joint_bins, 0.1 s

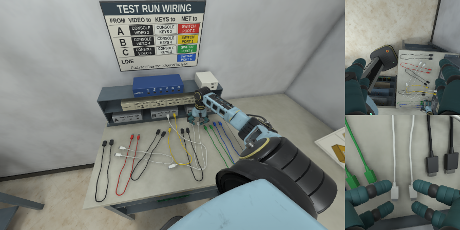R joints 16 54 -11 75 56 -90 -56, 440 -501 39, -3 3 -100, 64 77 1, 26, tips 19 -21 109, 19 21 109, -19 21 109, -19 -21 109. L joints 148 17 -146 41 -33 115 -17, 500 276 574, 0 0 -100, 91 -43 0, 112, tips 19 66 131, 19 -66 131, -19 -66 131, -19 66 131. Torso joints 765. Base. Head -38 45. Camera 118 -52 647, 56 -44 -71, -62 -79 0

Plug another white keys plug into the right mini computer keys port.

128 128 128 126 128 129 126 60 128 128 128 128 128 128 128 128 128 128 128 128 128 128 128 128 128 128 128 255 128 128 128 128 128 128 128 128 128 128 128 128 128 128 128 128 128 128
